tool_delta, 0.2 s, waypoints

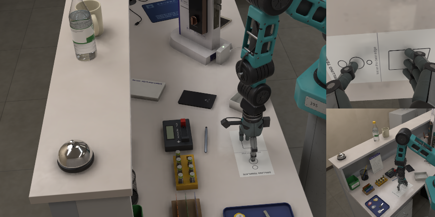R 212 1124 1171, 0 100 1, -6 -1 100, 76, tips 0 -46 121, 19 45 123, 0 45 123, -19 45 123. Camera 1894, -3 63 77, 100 5 0

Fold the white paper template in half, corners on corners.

R500500507500500500501t500499500i500500500m500500500r500500500
